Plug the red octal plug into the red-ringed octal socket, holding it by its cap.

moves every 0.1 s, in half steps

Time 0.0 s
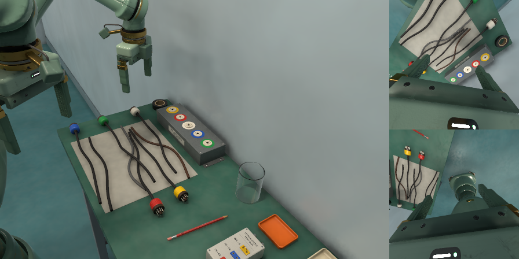C536 R436586361500600501459501409110e388540307 L461611460500600501540500592110e400545495

L500498500500500500460
L504500501501500496460
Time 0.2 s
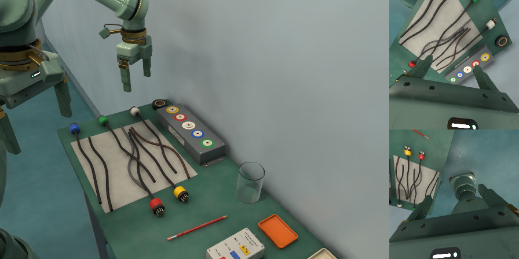C536 R436586361500600501459501409110e388540308 L462611460500600501540499592083e400545495

R498500499 L513504506501500490460
L526506509503500480482
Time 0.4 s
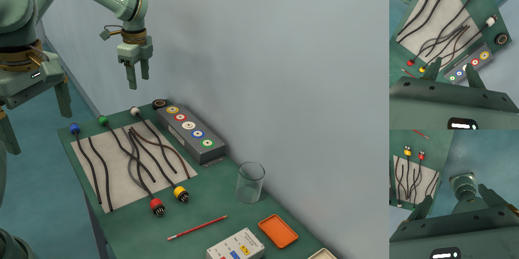C536 R436586361500600501459501409110e388540307 L463612461504600502540497592052e399546496

L542508512505500468500
L559512512507504454500
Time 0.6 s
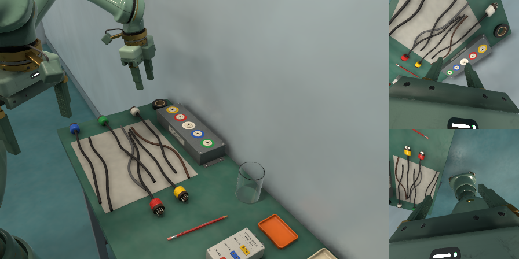C536 R436586361500600501459501409110e388540307 L467613462513599503540492591052e399548498

L575516509508510441500
L583516499510516434500
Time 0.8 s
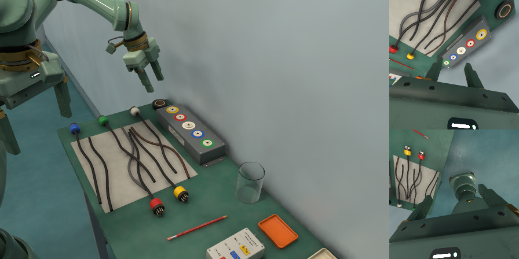C536 R436586361500600501459501409110e388540307 L477615464538592506540478589052e398553501

L583512486511524432500
L577508467512532434500
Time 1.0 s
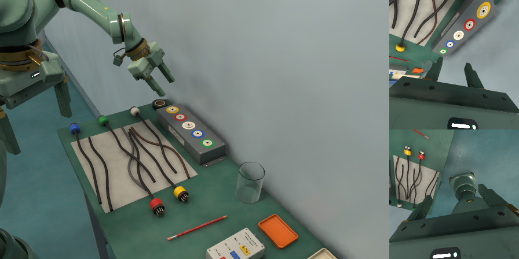C536 R436586361500600501459501409110e388540307 L486617462559580506541464584052e398558503

L570508450513538439500
L559508434514542441500
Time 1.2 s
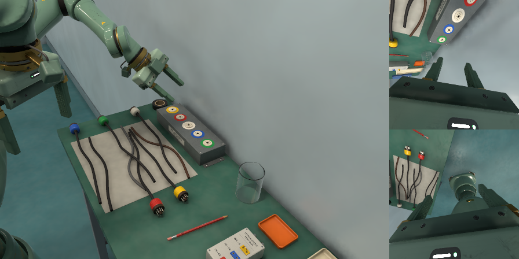C536 R436586361500600501459501409110e388540307 L493618457575566500543451575052e400565505

L550508422517546445500
L539506412518550447500
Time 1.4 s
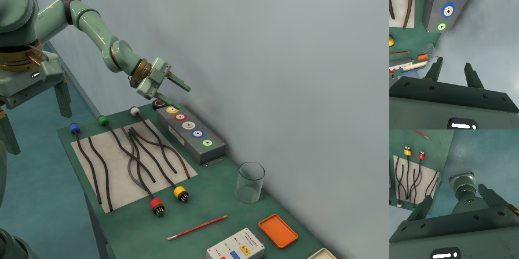C536 R436586361500600501459501409110e388540307 L498619448585551491545437564052e403571505

L526508405519554452500
L516508400520556454500
